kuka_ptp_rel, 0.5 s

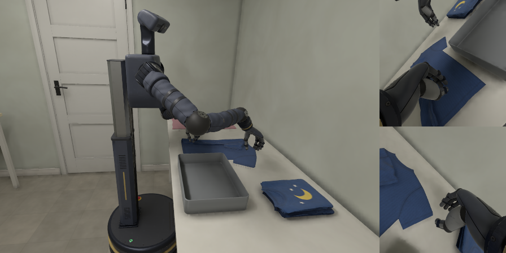R joints 51 48 -65 95 43 -56 39, 601 -229 122, 0 0 -100, 98 18 0, 34, tips 15 22 124, 21 71 125, 4 71 125, -12 72 122, -28 74 109. L joints 14 10 -73 123 -16 -98 56, 300 -61 93, 0 0 -100, -97 26 0, 3, tips 15 -38 124, 21 -55 126, 4 -56 125, -12 -56 121, -28 -58 109. Torso joints 782. Base. Camera 135 -1159 592, 12 93 -35, 99 -12 4

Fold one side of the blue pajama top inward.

R: PTP_REL {A1 0.01, A2 -0.01, A3 -0.01, A4 0.04, A5 -0.04, A6 -0.05, A7 0.04}
L: PTP_REL {A1 -0.01, A2 0.05, A3 0.00, A4 0.05, A5 0.00, A6 0.01, A7 0.01}
L: GRIP(67.0)
L: SET_thumb({thumb_x 0.6, thumb_y 49.1, thumb_z -0.3})
L: SET_index({index_x -5.2, index_y -50.5, index_z -0.6})
L: SET_middle({middle_x 2.1, middle_y 12.2, middle_z -49.1})
L: SET_ring({ring_x 2.3, ring_y 18.4, ring_z -50.0})
L: SET_little({little_x 8.0, little_y 21.1, little_z -39.8})
